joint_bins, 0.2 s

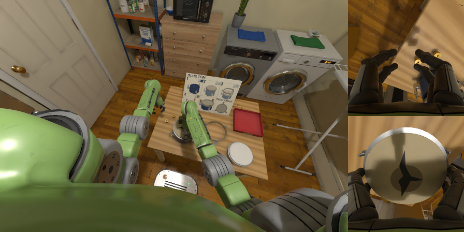R joints -32 -8 57 45 142 115 -34, 454 33 864, 0 1 -100, -88 -47 0, 126, tips 18 -89 137, 18 89 137, -18 89 137, -18 -89 137. L joints 9 1 70 13 31 -101 143, 550 271 869, 0 0 -100, 51 -86 0, 37, tips 19 27 146, 18 -27 147, -18 -27 146, -18 27 147. Torso joints 793. Base. Camera 100 19 1624, 49 13 -86, 26 -97 0

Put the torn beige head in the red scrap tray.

139 114 142 135 121 138 109 255 128 128 128 128 128 128 128 128 128 128 128 128 128 129 127 128 128 128 128 76 128 128 128 128 128 128 128 128 128 128 128 128 128 128 128 128
